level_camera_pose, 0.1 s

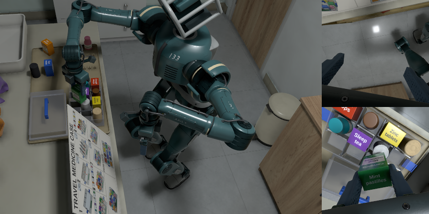R -264 1047 927, 1 100 1, 81 0 -58, 47. L 39 986 649, 0 100 0, 20 0 98, 110. Base. Camera 2008, 7 77 63, 100 -9 0
R434762482501600501581500442047 L510747412500600500520500598110 B500500500

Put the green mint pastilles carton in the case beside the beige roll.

R436762479501600500571500430044
